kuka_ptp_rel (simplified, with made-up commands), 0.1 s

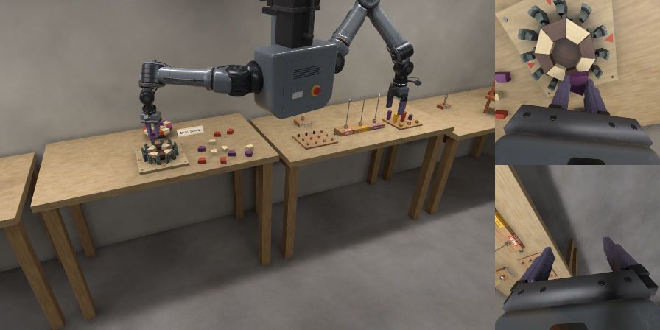R joints -17 138 -122 127 39 20 5, -111 -576 1107, 0 0 -100, -94 34 0, 94. L joints 99 56 -122 75 -68 11 71, 519 488 988, 0 0 -100, 62 79 0, 29. Torso joints 514. Base. Camera -1149 907 1782, 74 -44 -51, -52 -86 -2

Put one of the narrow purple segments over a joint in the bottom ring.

L: PTP_REL {A1 -0.52, A2 -0.20, A3 -0.44, A4 -2.73, A5 0.17, A6 1.28, A7 -2.89}
L: GRIP(19.0)
